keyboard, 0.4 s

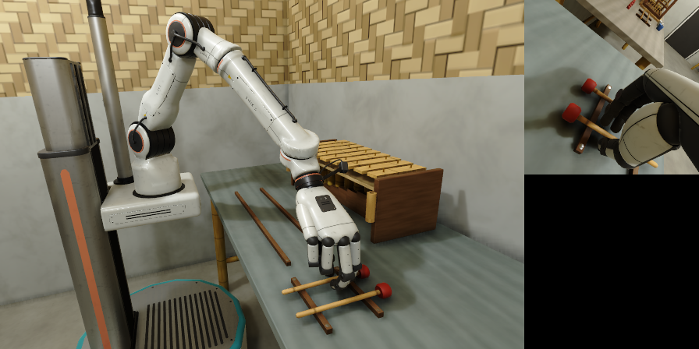R 142 405 563, 0 100 0, 32 0 -95, 18, tips 21 47 177, 34 86 178, 9 86 177, -14 57 93, -31 56 85. Base. Camera 434, -1 29 96, 100 4 0

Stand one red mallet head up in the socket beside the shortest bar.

> f3
